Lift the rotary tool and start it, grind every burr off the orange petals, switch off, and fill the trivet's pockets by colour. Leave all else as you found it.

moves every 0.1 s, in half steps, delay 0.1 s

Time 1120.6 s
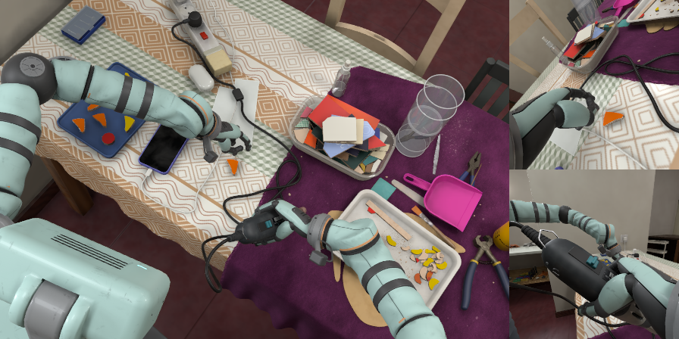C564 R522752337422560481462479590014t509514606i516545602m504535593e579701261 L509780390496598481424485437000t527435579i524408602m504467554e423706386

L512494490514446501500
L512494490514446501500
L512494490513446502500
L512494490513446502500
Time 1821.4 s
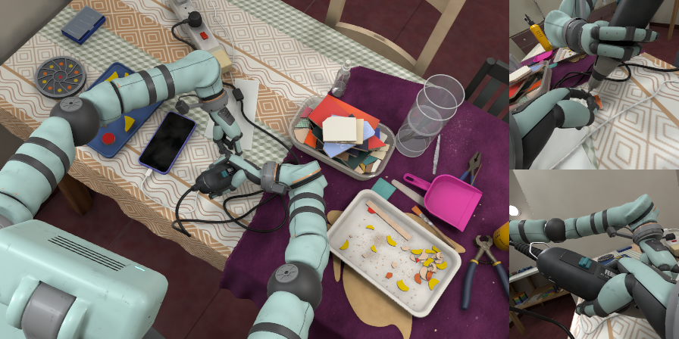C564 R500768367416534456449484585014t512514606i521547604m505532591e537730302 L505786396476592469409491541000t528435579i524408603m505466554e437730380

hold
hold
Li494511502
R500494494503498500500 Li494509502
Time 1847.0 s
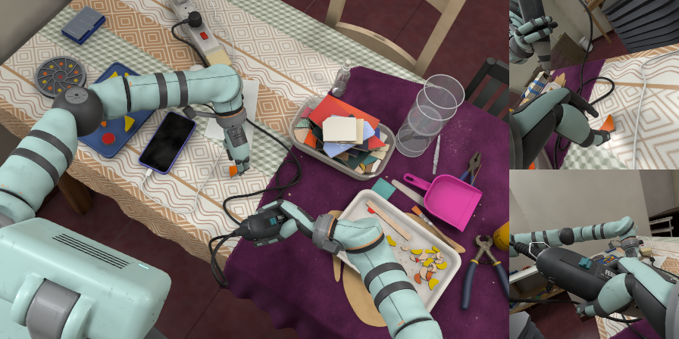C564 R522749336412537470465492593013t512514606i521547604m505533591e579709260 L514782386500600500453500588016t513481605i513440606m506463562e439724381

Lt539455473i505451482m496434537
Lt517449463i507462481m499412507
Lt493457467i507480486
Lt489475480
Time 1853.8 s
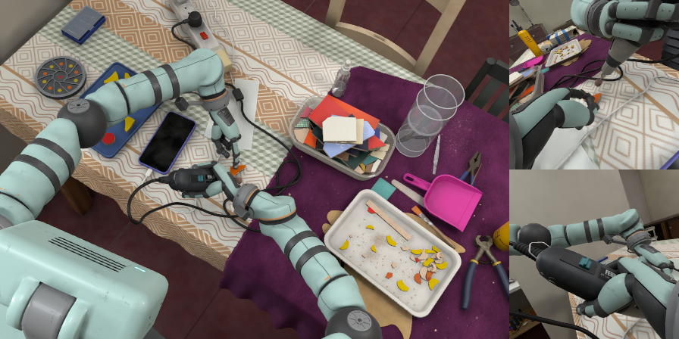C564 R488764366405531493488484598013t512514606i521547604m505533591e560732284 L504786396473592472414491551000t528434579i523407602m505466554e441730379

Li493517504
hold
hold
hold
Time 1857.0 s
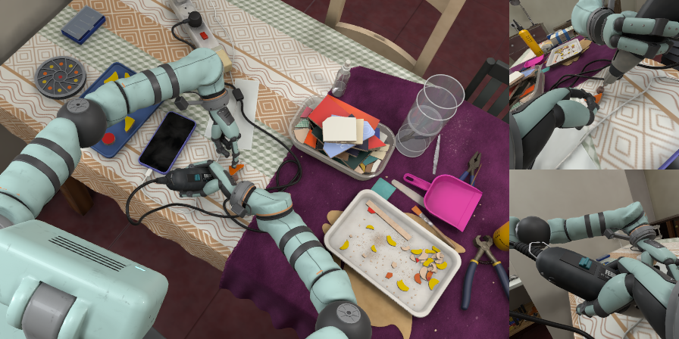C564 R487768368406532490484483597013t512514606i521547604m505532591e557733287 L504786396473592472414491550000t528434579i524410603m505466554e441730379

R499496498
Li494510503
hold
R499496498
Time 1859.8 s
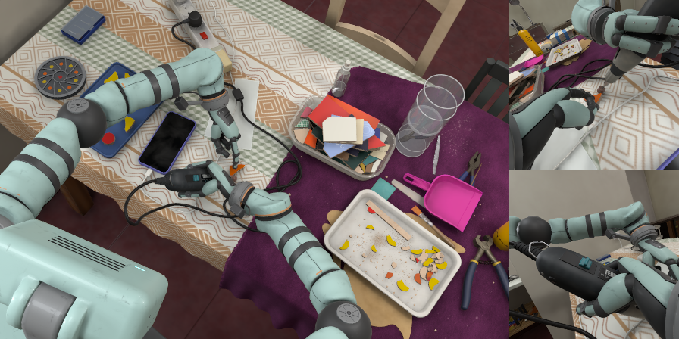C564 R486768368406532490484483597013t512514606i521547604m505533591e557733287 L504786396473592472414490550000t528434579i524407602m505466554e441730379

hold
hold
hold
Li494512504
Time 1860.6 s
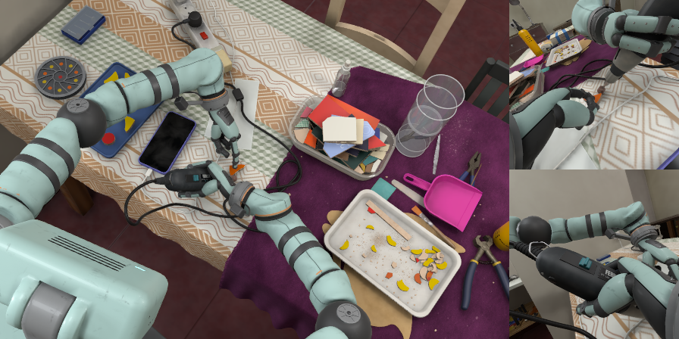C564 R486768368406532490484483597013t512514606i521547604m505532591e557733287 L504786396473592472414490550000t528434579i524407602m505466554e441730379

hold
hold
Li494513503
hold
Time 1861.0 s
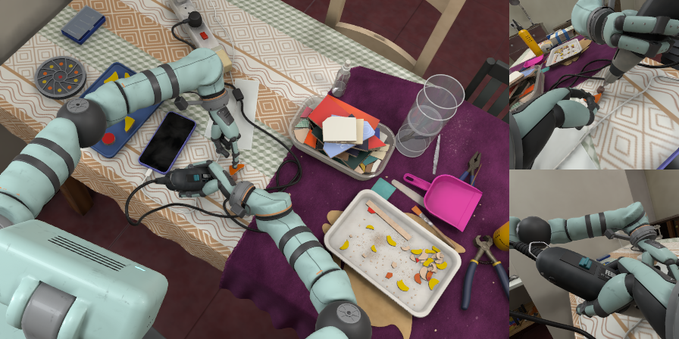C564 R486768368406532490484483597013t512514606i521547604m505533591e557733287 L504786396473592472414490550000t528434579i524407602m505466554e441730379

hold
R498498501
hold
R498496501500502497500
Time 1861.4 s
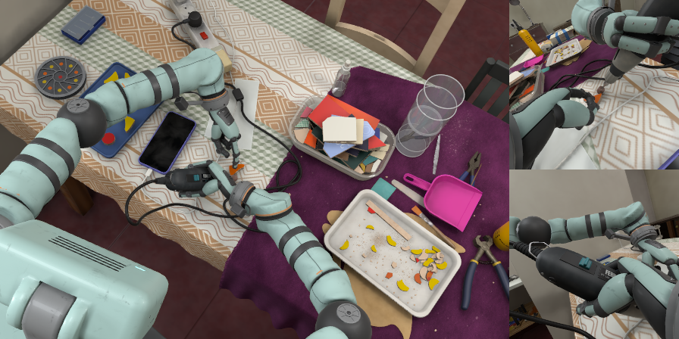C564 R486768368406532490484483597013t512514606i521547604m505532591e557734287 L504786396473592472414490550000t528434579i524408602m505466554e441730379

R500496503
R500496503500502500500
hold
R498496501
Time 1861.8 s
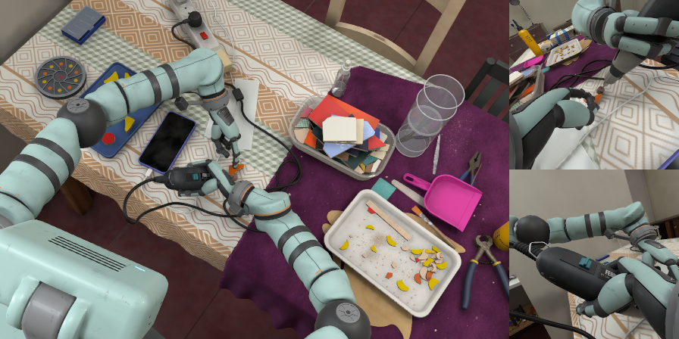C564 R486768369406533492485483597013t512514606i521547604m505532591e557734287 L504786396473592472414490550000t528434579i524408602m505466554e441730379

hold
Li494511503
hold
hold
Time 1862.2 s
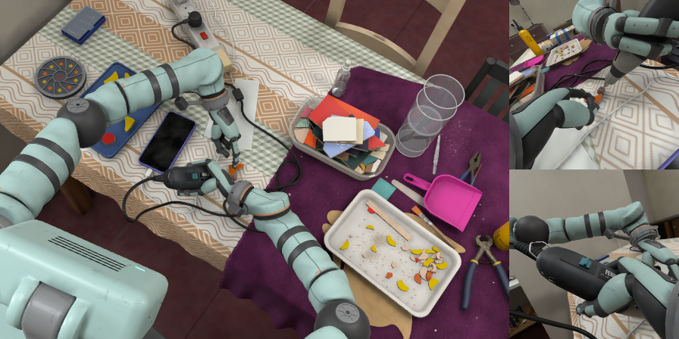C564 R486768369406533492486483597013t512514606i521547604m505532591e556734287 L504786396473592472414490550000t528434579i524409602m505466554e441730379

hold
hold
hold
Li495510503
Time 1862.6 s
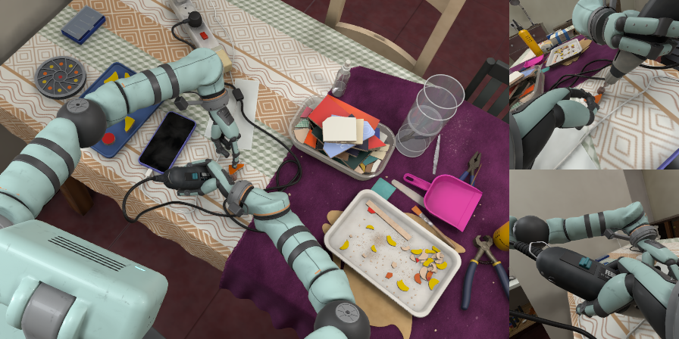C564 R486768369406533492486483597013t512514606i521547604m505532591e556734287 L504786396473592472414490550000t528434579i524408602m505466554e441730379

hold
hold
R503496500
hold
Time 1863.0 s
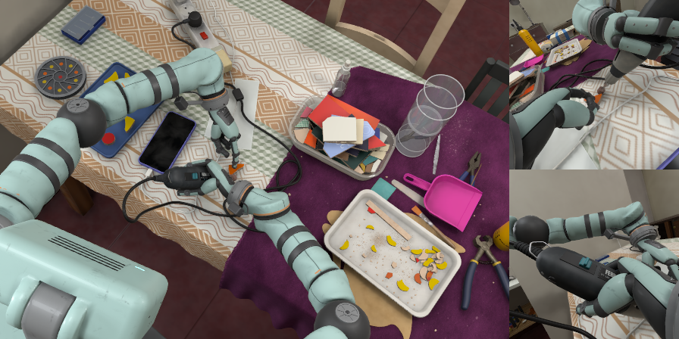C564 R486768369406533492486483597013t512514606i521547604m505532591e556734287 L504786396473592472414490550000t528434579i524408602m505466554e441730379

hold
R500498500
hold
hold
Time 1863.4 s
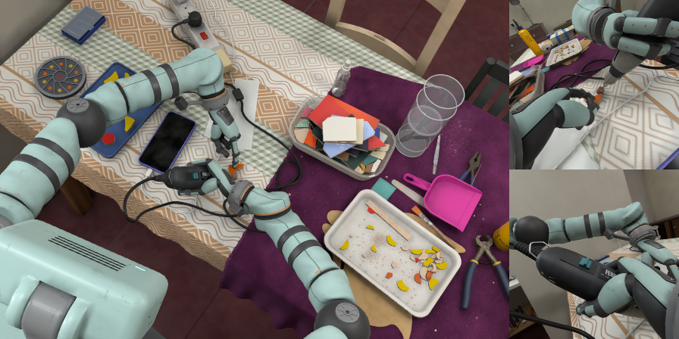C564 R486768369406533492486483597013t512514606i521547604m505532591e556734287 L504786396473592472414490550000t528434579i524408602m505466554e441730379

Li494510503
hold
hold
hold
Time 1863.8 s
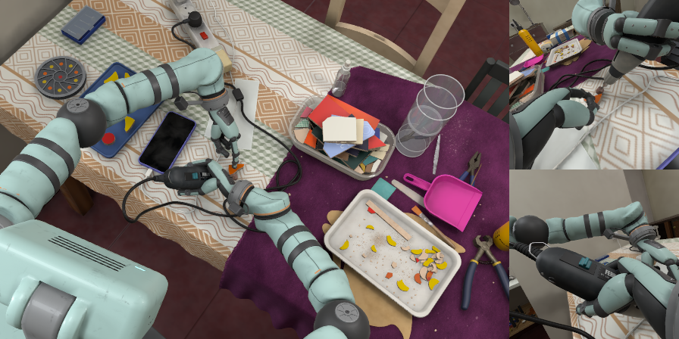C564 R486768369406533492486483597013t512514606i521547604m505532591e556734287 L504786396473592472414490550000t528434579i524408602m505466554e441730379

hold
hold
hold
Li493510504
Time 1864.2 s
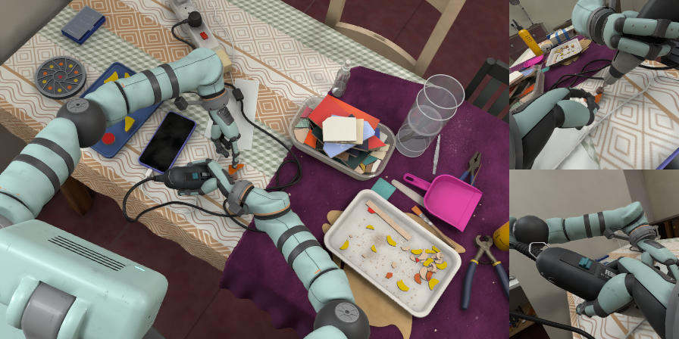C564 R486768369406533492486483597013t512514606i521547604m505532591e556734287 L504786396473592472414490550000t528434579i524408602m505466554e441730379

hold
Li493510503
Li493512503
R501496502
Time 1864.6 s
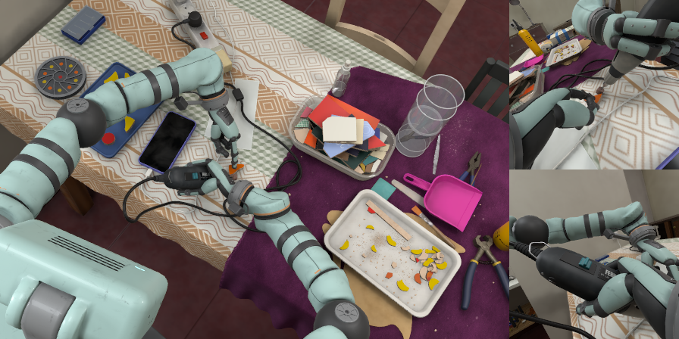C564 R486768369406533492486483597013t512514606i521547604m505532591e556734287 L504786396473592472414490550000t528434579i524407602m505466554e441730379

Li493511503
hold
hold
hold
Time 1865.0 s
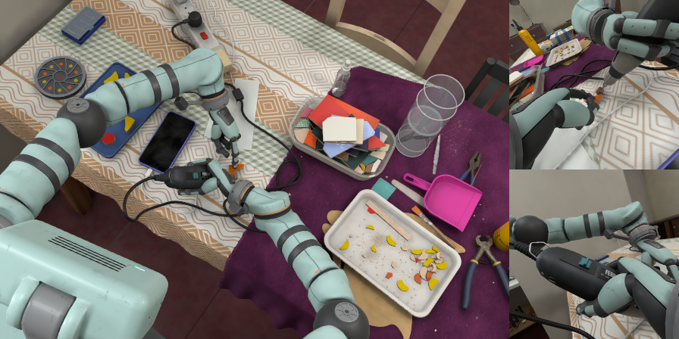C564 R486768369406533492486483597013t512514606i521547604m505532591e556734288 L504786396473592472414490550000t528434579i524408602m505466554e441730379

Li494510502
hold
hold
hold
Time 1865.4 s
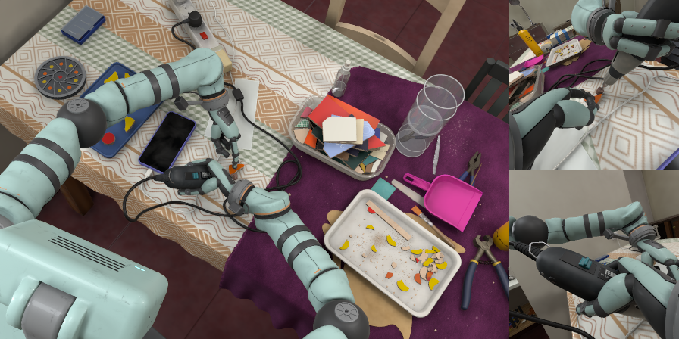C564 R486768369406533492486483597013t512514606i521547604m505532591e556734288 L504786396473592472414490550000t528434579i524407602m505466554e441730379

hold
hold
hold
R501496502
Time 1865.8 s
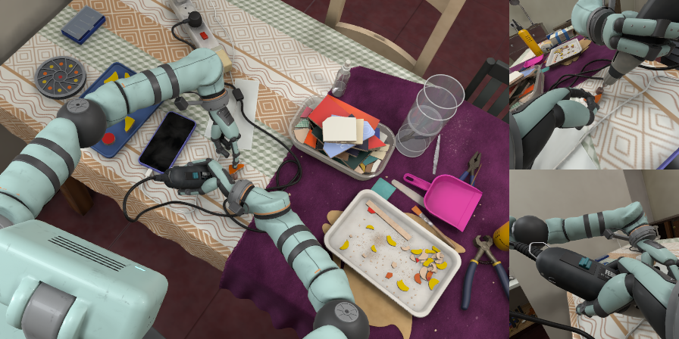C564 R486768369406533492486483597013t512514606i521547604m505532591e556734288 L504786396473592472414490550000t528434579i524407602m505466554e441730379

R500496503500502500500
hold
R498496501502502499500
hold
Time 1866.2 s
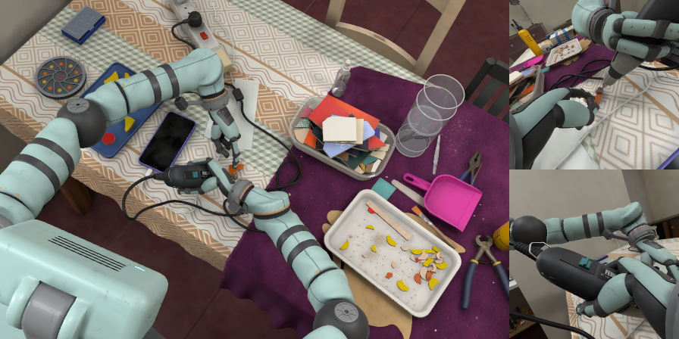C564 R486768370406533493487483598013t512514606i521547604m505532591e556734287 L504786396473592472414490550000t528434579i524407602m505466554e441730379

R500496500500502500500
R500496500 Li493511504
R500496500
hold
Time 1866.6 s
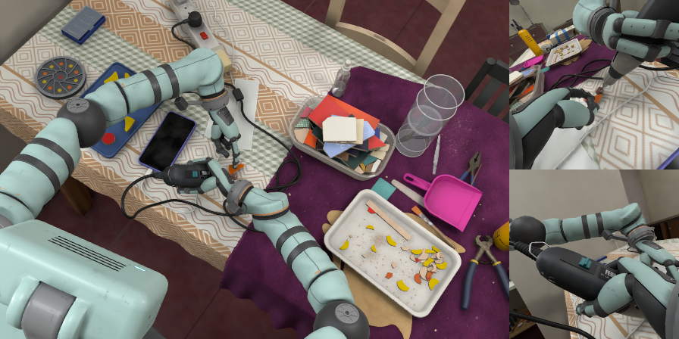C564 R486768370406532495489483598013t512514606i521547604m505532591e556734287 L504786396473592472414490550000t528434579i524407602m505466554e441730379

R500496500 Li494510503
hold
hold
hold
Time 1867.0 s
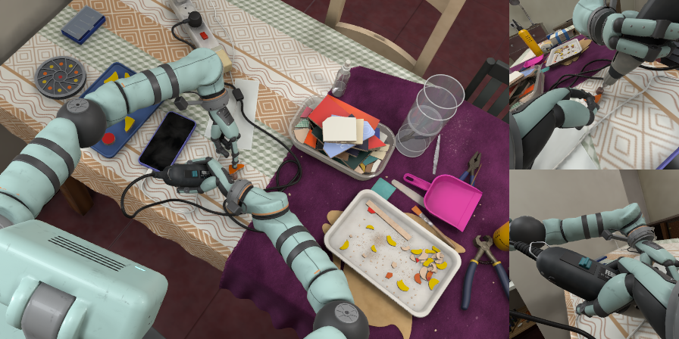C564 R486768370406532495489483598013t512514606i521547604m505532591e556734287 L504786396473592472414490550000t528434579i524407602m505466554e441730379

hold
hold
hold
R501498502 Li494510502
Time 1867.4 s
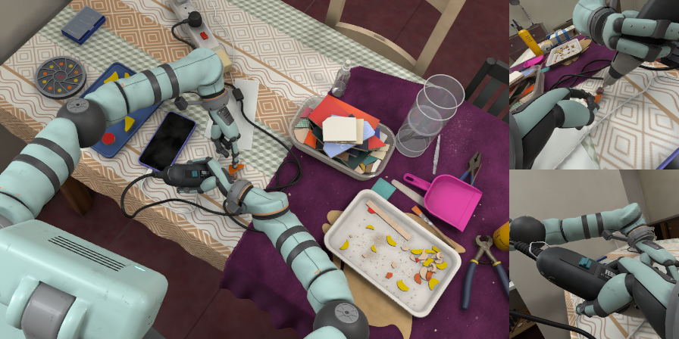C564 R486768370406532495489483598013t512514606i521547604m505532591e556734287 L504786396473592472414490550000t528434579i524407602m505466554e441730379

hold
hold
Li493511503
hold
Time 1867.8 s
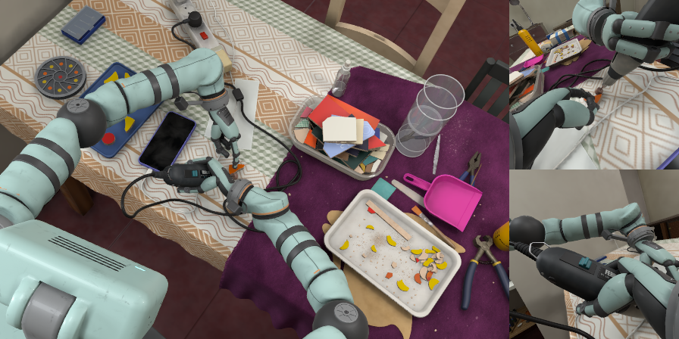C564 R486768371406533495489483598013t512514606i521547604m505532591e556734287 L504786396473592472414490550000t528434579i524407601m505466554e441730379

Li494512503
hold
hold
Li493512503
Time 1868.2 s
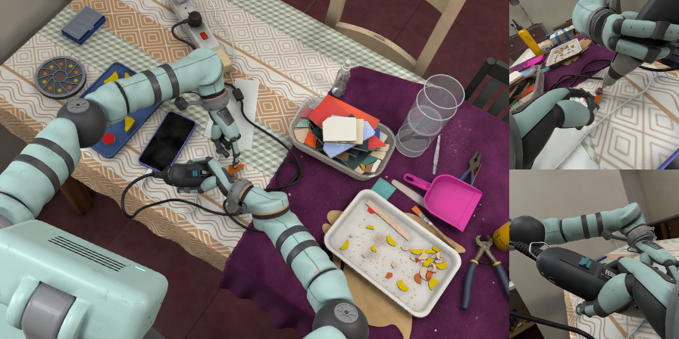C564 R486768371406533495489483598013t512514606i521547604m505532591e556734287 L504786396473592472414490550000t528434579i524408601m505466554e441730379

hold
Li494512504
hold
Li494513504
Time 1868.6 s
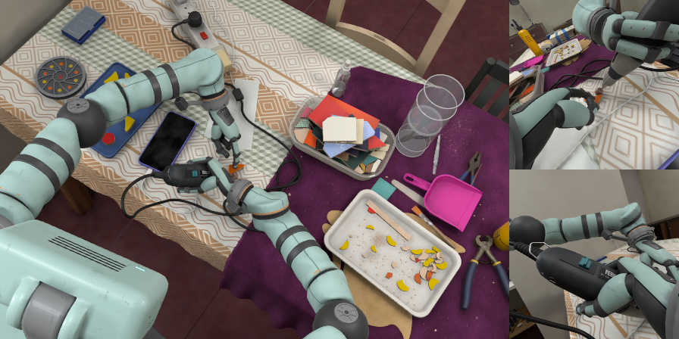C564 R486768371406533495489483598013t512514606i521547604m505532591e556734288 L504786396473592472414490550000t528434579i524408602m505466554e441730379

Li494512503
hold
hold
hold
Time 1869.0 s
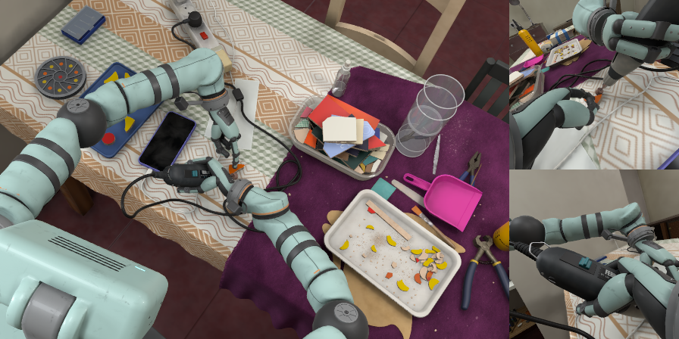C564 R486768371406533495489483598013t512514606i521547604m505532591e556734288 L504786396473592472414490550000t528434579i524408602m505466554e441730379

hold
hold
R501498502 Li494512504
hold
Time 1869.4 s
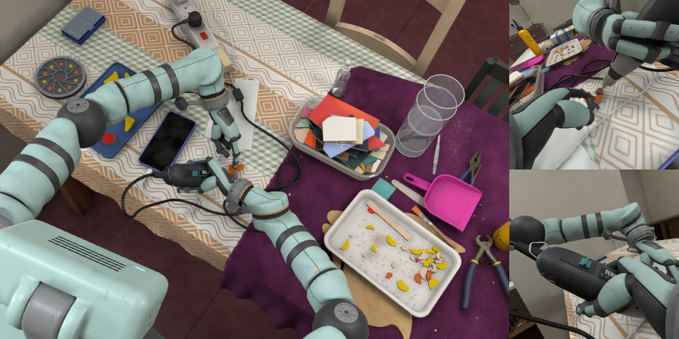C564 R486768371406533495489483598013t512514606i521547604m505532591e556734287 L504786396473592472414490550000t528434579i524408602m505466554e441730379

R500496500
hold
Li494512503
hold
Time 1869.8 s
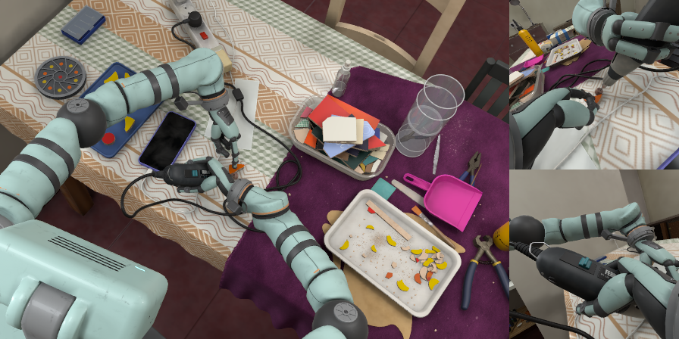C564 R486768371406533495489483598014t512514606i521547604m505532591e556734288 L504786396473592472414490550000t528434579i524408602m505466554e441730379

hold
Li494511503
hold
hold
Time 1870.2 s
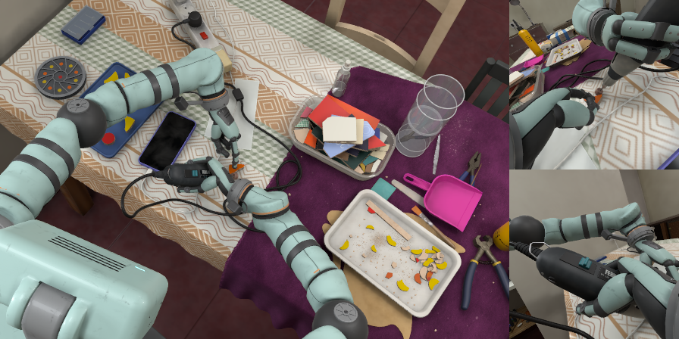C564 R486768371406533495488483598014t512514606i521547604m505532591e556734288 L504786396473592472414490550000t528434579i524408602m505466554e441730379

R501496502
R500496503
R498496501500502500500 Li494511502
R498496501
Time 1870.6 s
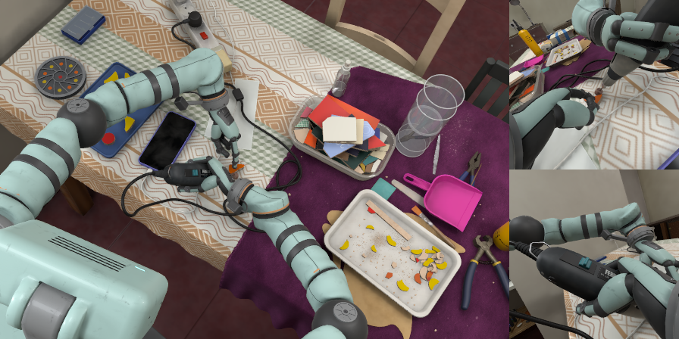C564 R486768371406533495489483598014t512514606i521547604m505532591e556734288 L504786396473592472414490550000t528434579i524408602m505466554e441730379

R498496501502502499500
hold
R500496500500502500500 Li494512503
R500496503
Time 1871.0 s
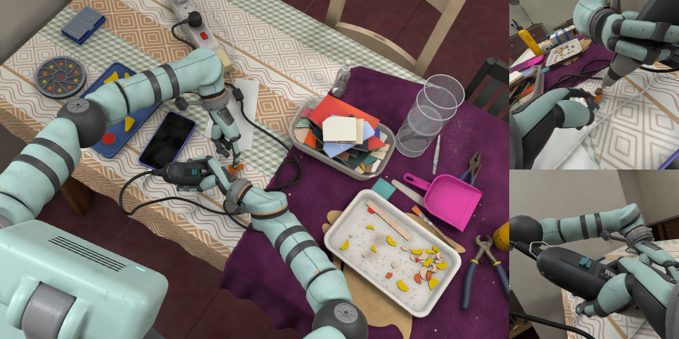C564 R486768371406533497491482598014t512514606i521547604m505532591e556735287 L504786396473592472414490550000t528434579i524408601m505466554e441730379

hold
R500496500
Li494513504
hold
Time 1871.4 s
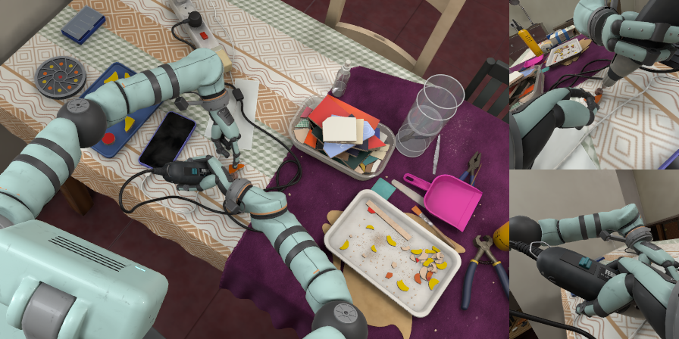C564 R486768372405533498492483598014t512514606i521547604m505532591e556735287 L504786396473592472414490550000t528434579i524408601m505466554e441730379

hold
Li494511504
hold
hold
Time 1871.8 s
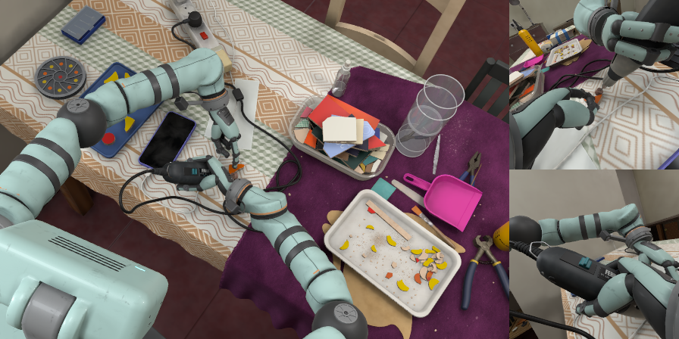C564 R486768372405532498492483598014t512514606i521547604m505532591e556735287 L504786396473592472414490550000t528434579i524408602m505466554e441730379

Li494510503
hold
hold
R501496502
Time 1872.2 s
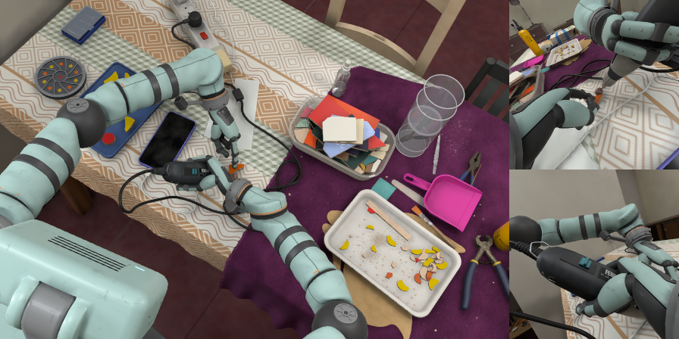C564 R486768372405533498492483598014t512514606i521547604m505532591e556735287 L504786396473592472414490550000t528434579i524408602m505466554e441730379

hold
hold
Li494510502
hold
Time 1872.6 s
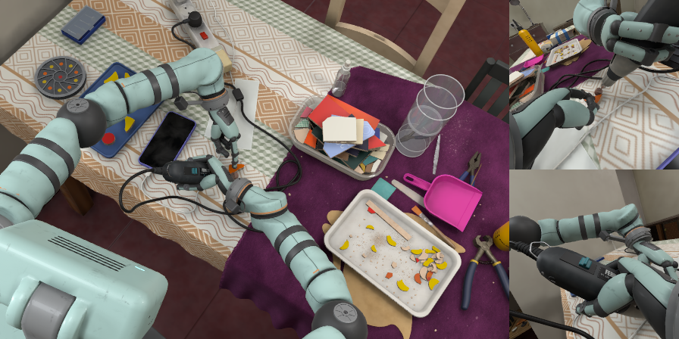C564 R486768372405533498492483598014t512514606i521547604m505532591e556735288 L504786396473592472414490550000t528434579i524408602m505466554e441730379

hold
Li494511502
hold
Li494512503
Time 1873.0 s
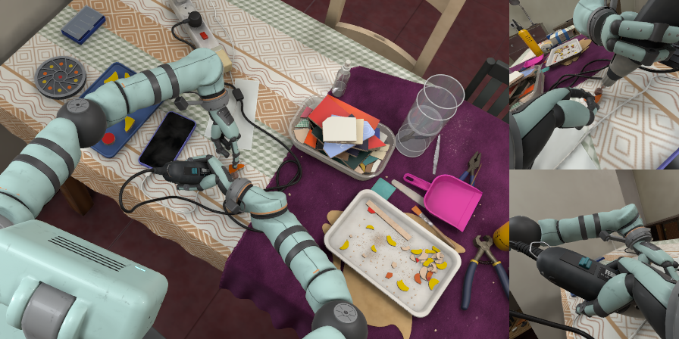C564 R486768372405533498492483598014t512514606i521547604m505532591e556735288 L504786396473592472414490550000t528434579i524408602m505466554e441730379

R500498500
Li494512503
hold
hold
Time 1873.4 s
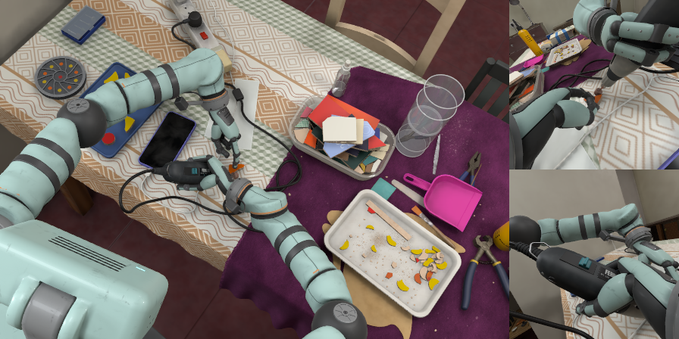C564 R486768372405533498492483598014t512514606i521547604m505532591e556735288 L504786396473592472414490550000t528434579i524408601m505466554e441730379

hold
Li494512504
hold
Li494513504
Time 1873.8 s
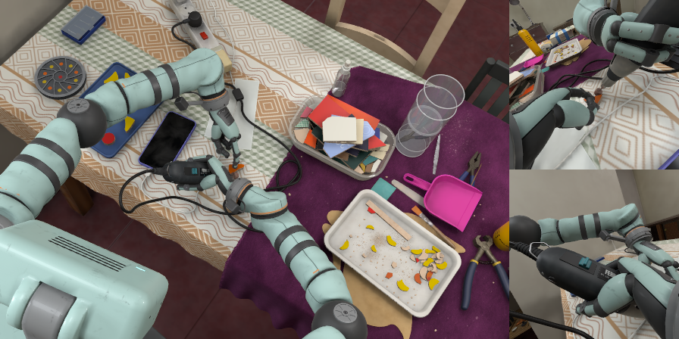C564 R486768372405533498492483598014t512514606i521547604m505532591e556735288 L504786396473592472414490550000t528434579i524408601m505466554e441730379

Li494511504
hold
hold
Li494510503
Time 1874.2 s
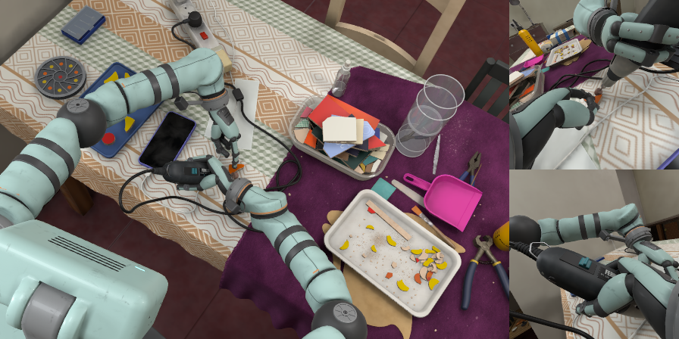C564 R486768372406533498492483598014t512514606i521547604m505532591e555735288 L504786396473592472414490550000t528434579i524408602m505466554e441730379

R501496502 Li494512503
hold
Li494511503
Li494510503
